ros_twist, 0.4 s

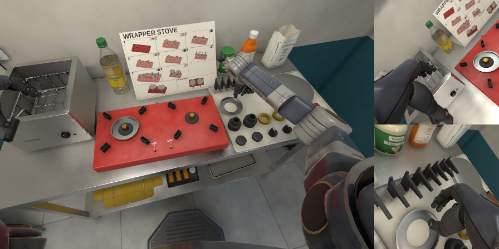R 622 -314 66, -5 9 -100, 53 -84 -10, 22, tips 15 28 124, 23 66 125, 7 65 125, -10 41 66, -22 39 60. L 422 380 312, 0 0 -100, -98 20 0, 96, tips 15 12 123, 21 -106 124, 4 -106 125, -13 -107 122, -28 -104 102. Base. Head -7 57. Camera 103 -8 666, 53 -7 -84, -12 -99 0

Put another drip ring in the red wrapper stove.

right_twist: {linear: {x: 0.002, y: -0.028, z: -0.048}, angular: {x: -0.02, y: 0.00, z: -0.06}}
right_gripper: {position: 0.023}
right_thumb: {thumb_x: 0.000, thumb_y: 0.000, thumb_z: 0.000}
right_index: {index_x: 0.000, index_y: 0.000, index_z: 0.000}
right_middle: {middle_x: 0.000, middle_y: 0.000, middle_z: 0.000}
right_ring: {ring_x: 0.000, ring_y: 0.000, ring_z: 0.000}
right_little: {little_x: 0.000, little_y: 0.000, little_z: 0.000}
left_twist: {linear: {x: 0.000, y: 0.000, z: 0.000}, angular: {x: 0.00, y: 0.00, z: 0.00}}
left_gripper: {position: 0.096}
left_thumb: {thumb_x: 0.000, thumb_y: 0.000, thumb_z: 0.000}
left_index: {index_x: 0.000, index_y: 0.000, index_z: 0.000}
left_middle: {middle_x: 0.000, middle_y: 0.000, middle_z: 0.000}
left_ring: {ring_x: 0.000, ring_y: 0.000, ring_z: 0.000}
left_little: {little_x: 0.000, little_y: 0.000, little_z: 0.000}
cmd_vel: {linear: {x: 0.000, y: 0.000}, angular: {z: 0.000}}
head: {pan: 0.00, tilt: 0.00}
